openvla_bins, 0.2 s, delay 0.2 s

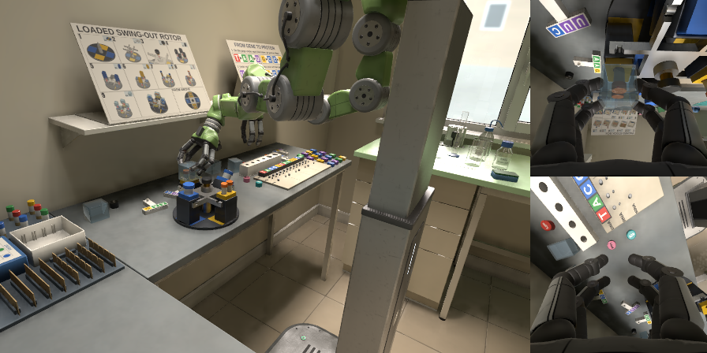R -56 -145 1337, -7 94 34, 42 33 -85, 28, tips 19 -22 146, 18 22 147, -18 22 147, -18 -21 147. L -251 -30 1107, -41 88 -24, 83 25 -51, 40, tips 18 28 146, 18 -28 146, -18 -28 146, -18 28 146. Base. Camera 527, 7 -93 -35

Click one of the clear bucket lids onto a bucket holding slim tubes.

128 128 128 128 128 128 55 128 128 128 128 128 128 128 128 128 128 128 128 128 132 130 129 131 129 51 128 128 128 128 128 128 128 128 128 128 128 128 128 128 128
